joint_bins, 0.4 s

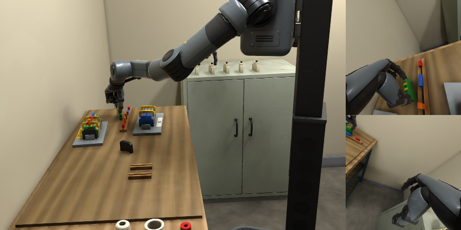R joints -28 48 21 124 51 -63 5, 418 -481 172, 0 -1 -100, 100 0 0, 47, tips 16 3 123, 27 89 125, 6 44 75, -13 40 67. L joints 47 20 -51 62 45 -45 6, 691 32 60, 1 0 -100, -80 60 0, 24, tips 15 -16 123, 26 -70 125, 6 -44 71, -13 -40 63. Torso joints 805. Base. Camera -106 1371 546, 35 -88 -33, -93 -35 -5

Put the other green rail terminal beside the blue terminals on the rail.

128 128 128 128 128 128 128 124 128 128 128 128 128 128 128 128 128 128 128 128 128 133 131 141 127 119 132 24 128 128 128 128 128 128 128 128 126 128 128 126 128 128 128 128
